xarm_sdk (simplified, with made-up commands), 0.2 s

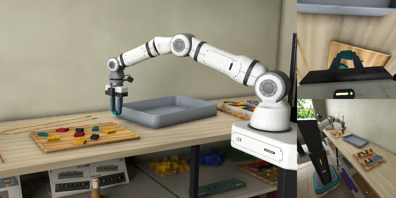R 421 -640 90, 1 0 -100, -34 94 -1, 36. Base. Camera 1137 1016 492, -47 -86 -19, -88 47 1
arm.set_servo_cartesian([420.9, -640.1, 90.4, -179.7, 0.4, -160.1])
arm.set_gripper_position(279)
base.move(0.0, 0.0, 0.0)

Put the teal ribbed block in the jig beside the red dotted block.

arm.set_servo_cartesian([379.4, -637.3, 119.7, -179.6, 0.4, -154.2])
arm.set_gripper_position(251)
base.move(0.1, 0.0, 0.0)
